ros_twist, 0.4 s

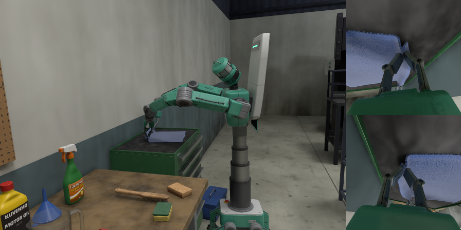R 688 -146 114, 20 30 -93, -95 29 -11, 4. L 678 125 112, 21 -29 -93, 94 33 11, 4. Base. Camera 213 2010 594, 14 -97 -17, -99 -13 -5

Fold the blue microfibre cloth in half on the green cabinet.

right_twist: {linear: {x: -0.162, y: 0.001, z: 0.097}, angular: {x: -0.31, y: -0.44, z: 0.12}}
right_gripper: {position: 0.000}
left_twist: {linear: {x: -0.159, y: -0.003, z: 0.096}, angular: {x: 0.32, y: -0.41, z: -0.12}}
left_gripper: {position: 0.004}
cmd_vel: {linear: {x: 0.000, y: 0.000}, angular: {z: 0.000}}
